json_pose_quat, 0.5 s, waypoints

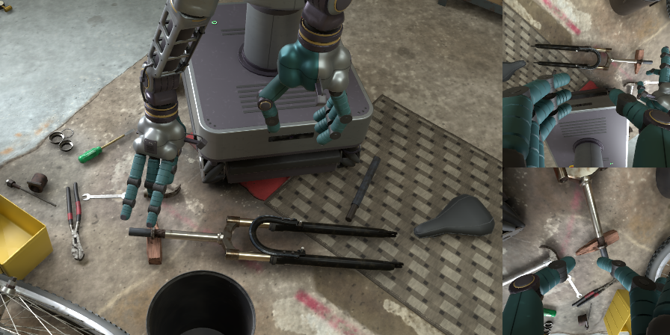R 405 -389 185, 18 -5 -98, 86 -47 19, 45, tips 0 -38 232, 37 164 206, 0 35 234, -37 159 211. L 537 -68 516, 0 0 -100, -15 -99 0, 80, tips 0 64 232, 37 -45 234, 0 -45 234, -37 -46 235. Camera 1372 -420 1402, -62 18 -76, 20 98 7
{"right": {"position": [0.405, -0.389, 0.185], "rotation": [0.070, 0.854, 0.511, 0.064], "gripper": 0.045, "thumb": [0.000, -0.038, 0.232], "index": [0.037, 0.164, 0.206], "middle": [0.000, 0.035, 0.234], "ring": [-0.037, 0.159, 0.211]}, "left": {"position": [0.537, -0.068, 0.516], "rotation": [0.001, 0.997, -0.076, 0.000], "gripper": 0.080, "thumb": [0.000, 0.064, 0.232], "index": [0.037, -0.045, 0.234], "middle": [0.000, -0.045, 0.234], "ring": [-0.037, -0.046, 0.235]}}

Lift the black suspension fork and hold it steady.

{"right": {"position": [0.452, -0.381, 0.161], "rotation": [0.089, 0.768, 0.630, 0.075], "index": [0.037, 0.164, 0.207], "ring": [-0.037, 0.166, 0.204]}, "left": {"position": [0.541, -0.080, 0.514], "rotation": [0.035, 0.994, 0.099, -0.024], "gripper": 0.057, "thumb": [0.000, 0.046, 0.232], "index": [0.037, -0.040, 0.234], "middle": [0.000, -0.040, 0.234], "ring": [-0.037, -0.040, 0.235]}}
